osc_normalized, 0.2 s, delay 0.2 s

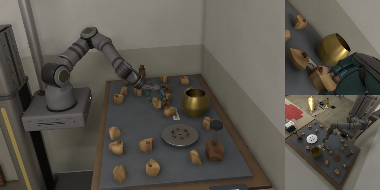R 518 -80 86, 18 -3 -98, 98 -7 19, 30, tips 13 15 105, 17 58 105, 3 58 105. Base. Camera 426 -1177 694, 2 89 -46, 100 -5 -5

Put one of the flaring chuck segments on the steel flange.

[0.069, -0.262, -0.002, -0.007, 0.000, -0.147, 0.62, 0.000, 0.000, 0.000, 0.000, 0.000, 0.000, 0.000, 0.000, 0.000, 0.000, 0.000, 0.000]
